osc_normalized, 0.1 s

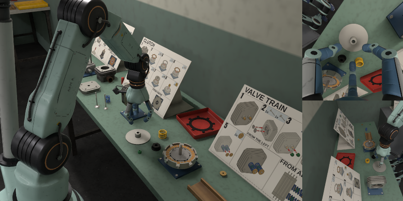R 378 190 103, -1 0 -100, 97 24 -1, 52, tips 0 -36 147, 29 17 146, -28 16 146. Base. Camera -111 -691 769, 46 73 -50, 85 -53 1

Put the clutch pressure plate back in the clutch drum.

[0.000, 0.004, -0.063, 0.003, -0.002, 0.087, 0.63, 0.000, 0.023, 0.000, 0.000, 0.000, 0.000, 0.000, 0.000, 0.000, 0.000, 0.000, 0.000]
